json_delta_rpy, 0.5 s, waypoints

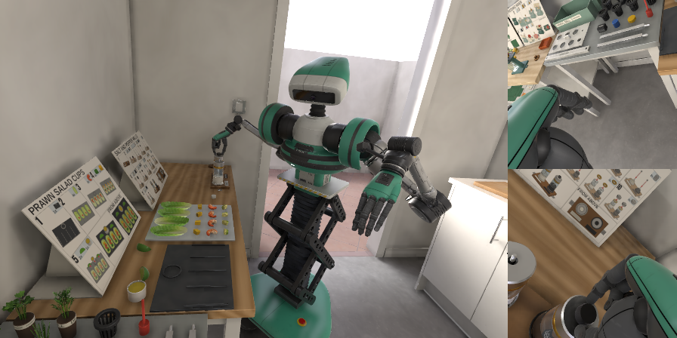R 67 -577 953, 1 0 -100, 85 -53 1, 17, tips 14 24 125, 15 66 126, 7 45 72, -10 41 63, -22 40 57. L 371 386 1064, 0 0 -100, -100 0 0, 96, tips 15 12 123, 21 -106 124, 4 -106 125, -13 -107 122, -28 -104 102. Base. Camera 1052 570 1397, -71 -62 -33, -68 73 10

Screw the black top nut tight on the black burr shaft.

{"right": {"position": {"x": 0.0, "y": -0.1, "z": 1.1}, "grip": 0.03, "thumb": {"thumb_x": -14.1, "thumb_y": 10.0, "thumb_z": 0.2}, "index": {"index_x": 14.4, "index_y": -9.7, "index_z": -0.8}, "middle": {"middle_x": 0.0, "middle_y": -0.1, "middle_z": 0.0}, "ring": {"ring_x": 0.0, "ring_y": 0.0, "ring_z": -0.8}, "little": {"little_x": 0.4, "little_y": 0.0, "little_z": -0.8}}, "left": {"position": {"x": 0.3, "y": 0.2, "z": 0.0}}, "base": {"forward": 0.1, "left": 0.0, "turn_left": -0.1}}
